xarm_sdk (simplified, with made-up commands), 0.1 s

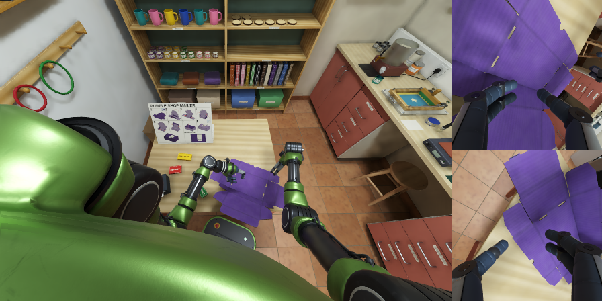R 555 -133 890, -34 17 -93, -84 39 38, 60, tips 0 -39 146, 12 38 147, -12 38 147. L 400 69 914, 6 -48 -87, 48 -76 45, 32, tips 0 25 146, 12 -24 147, -12 -24 147. Base. Camera 86 21 1771, 47 19 -86, 38 -93 0
right.set_servo_cartesian([555.1, -133.0, 890.3, 157.9, 0.4, -115.2])
right.set_gripper_position(401)
right.move_thumb(0.0, -39.0, 145.6)
right.move_index(11.5, 37.7, 146.7)
right.move_middle(-11.5, 37.6, 146.7)
left.set_servo_cartesian([399.8, 68.8, 914.2, 152.9, 10.9, 26.8])
left.set_gripper_position(213)
left.move_thumb(0.0, 25.0, 145.6)
left.move_index(11.5, -23.5, 146.8)
left.move_middle(-11.5, -23.8, 146.7)
base.move(0.0, 0.0, 0.0)

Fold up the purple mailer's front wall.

right.set_servo_cartesian([561.0, -130.4, 887.2, 157.6, 0.1, -115.2])
right.set_gripper_position(405)
right.move_thumb(0.0, -39.3, 145.6)
right.move_index(11.5, 38.0, 146.7)
right.move_middle(-11.5, 37.9, 146.7)
left.set_servo_cartesian([406.2, 71.7, 911.3, 152.9, 11.3, 26.8])
left.set_gripper_position(216)
left.move_thumb(0.0, 25.2, 145.9)
left.move_index(11.5, -23.9, 146.9)
left.move_middle(-11.5, -24.2, 146.8)
base.move(0.9, 0.6, 0.0)
